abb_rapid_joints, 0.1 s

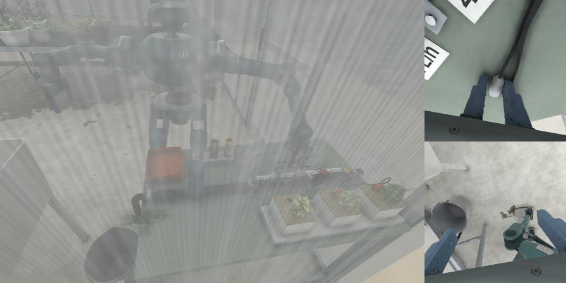R joints 98 129 -92 126 -92 96 -93, 169 -520 129, 0 0 -100, -100 0 0, 110. L joints 94 73 -119 75 -100 82 -44, 380 603 17, -26 31 -92, -76 -65 0, 22. Torso joints 356. Base. Camera 1039 164 644, -77 4 -63, 1 100 6
T_ROB_R: MoveAbsJ [98.1,128.8,-92.2,125.7,-91.7,96.4,-93.1], vmax, fine, tool0;
T_ROB_R: g_MoveTo 110.0;
T_ROB_L: MoveAbsJ [93.6,72.6,-119.1,74.6,-99.5,81.8,-44.1], vmax, fine, tool0;
T_ROB_L: g_MoveTo 22.4;
Set_torso [356.0];
Set_base [0.0,0.0,0.0];

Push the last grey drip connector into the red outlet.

T_ROB_R: MoveAbsJ [98.1,128.7,-92.0,125.8,-91.6,96.6,-92.8], vmax, fine, tool0;
T_ROB_L: MoveAbsJ [93.4,72.6,-119.2,74.7,-99.5,81.4,-43.9], vmax, fine, tool0;
T_ROB_L: g_MoveTo 0.4;
Set_base [0.0,0.1,0.0];
